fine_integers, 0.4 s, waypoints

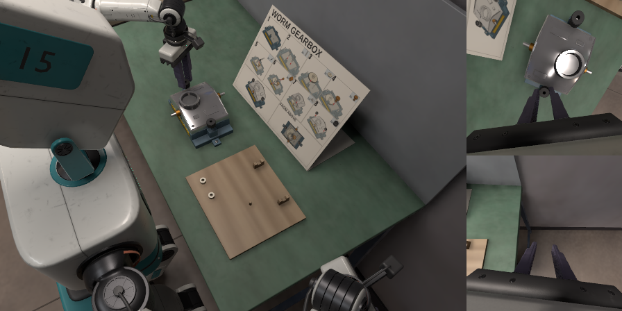R 453 -432 166, 45 -6 -89, -14 -99 0, 40. L 413 378 80, 0 0 -100, -85 -52 0, 27. Base. Camera 161 -445 936, 25 48 -84, 88 -48 -2
45254,-43173,16566,30159,-2183,7335,3993,41317,37827,7951,-27400,15325,-17,2672,0,0,0

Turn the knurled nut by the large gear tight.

45237,-43188,16627,30158,-2187,7345,3993,41183,37790,7947,-18161,25610,-45,0,-7,0,1
